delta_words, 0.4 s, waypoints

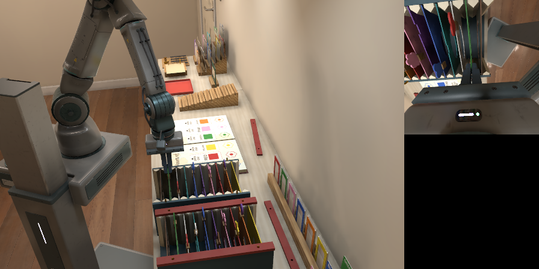R -145 695 948, 0 100 1, -99 0 -12, 2. Base. Camera 847, -3 52 85, 100 5 0

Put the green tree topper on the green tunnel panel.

R down 7 tipaway 0 close 2 B500500500
